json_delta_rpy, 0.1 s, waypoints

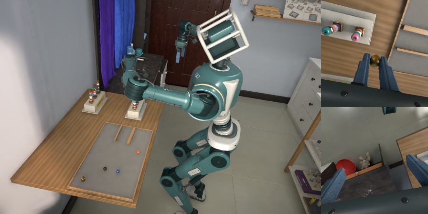R 302 -291 300, 0 0 -100, 0 100 0, 110. L 470 111 181, -1 1 -100, -18 98 1, 18. Base. Camera -13 1121 883, 23 -79 -57, -94 -34 10

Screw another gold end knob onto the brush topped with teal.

{"right": {"position": {"x": -0.1, "y": 0.5, "z": -0.5}, "rotation": {"roll": -0.1, "pitch": -0.2, "yaw": 0.0}}, "left": {"position": {"x": 0.9, "y": -88.1, "z": 1.7}, "rotation": {"roll": -0.6, "pitch": -0.2, "yaw": -0.4}, "grip": 0.11}, "base": {"forward": -0.2, "left": 0.0, "turn_left": 0.0}}
